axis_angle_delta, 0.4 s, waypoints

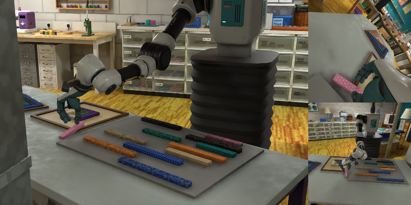R 539 -427 896, -18 0 -98, -10 -99 2, 26, tips 15 26 124, 24 67 125, 7 67 125, -10 40 66, -22 39 59. Base. Camera 1583 350 1316, -88 -39 -27, -41 91 0

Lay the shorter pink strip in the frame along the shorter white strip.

position: 0.0 -0.3 -3.0; gripper: 2.7; thumb: -0.1 0.0 0.0; index: 0.1 0.0 0.1; middle: 0.0 0.0 0.0; ring: 0.0 0.0 0.0; little: 0.1 0.0 -0.1
base: 0.0 0.0 0.0
